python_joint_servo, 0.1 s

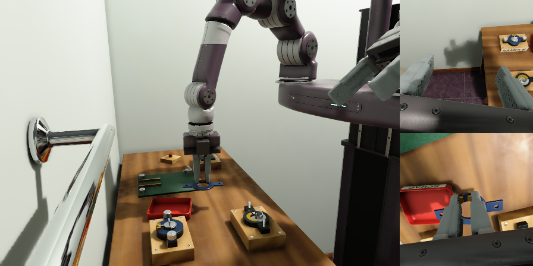R joints -14 46 25 87 -1 21 -56, 455 -90 84, 0 -1 -100, -95 32 0, 17. L joints 44 -5 23 136 103 40 16, 390 310 350, 76 -13 -63, -34 -91 -22, 94. Torso joints 799. Base. Camera 764 601 401, -39 -89 -25, -91 41 -2
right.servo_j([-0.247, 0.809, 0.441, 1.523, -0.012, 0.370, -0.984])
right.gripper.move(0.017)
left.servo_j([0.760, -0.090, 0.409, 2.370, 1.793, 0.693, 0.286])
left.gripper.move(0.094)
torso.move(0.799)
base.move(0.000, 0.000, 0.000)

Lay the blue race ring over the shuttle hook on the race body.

right.servo_j([-0.341, 0.809, 0.436, 1.511, 0.015, 0.391, -1.387])
right.gripper.move(0.000)
left.servo_j([0.761, -0.090, 0.409, 2.370, 1.792, 0.695, 0.286])
